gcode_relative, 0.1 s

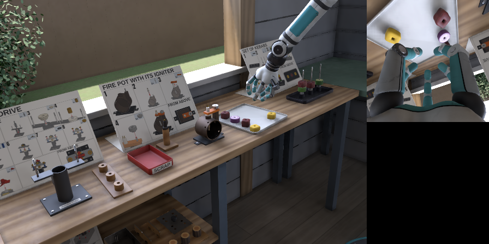R 689 -50 136, 45 -5 -89, 89 -7 45, 50, tips 0 -33 147, 32 -10 147, 20 27 146, -20 26 146, -32 -10 146. Base. Camera 47 1325 665, 57 -72 -40, -80 -59 -7

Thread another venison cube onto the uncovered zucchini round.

G91 G1 X4.1 Y18.6 Z-15.2 A0.1 B2.9 C1.7 S49.7
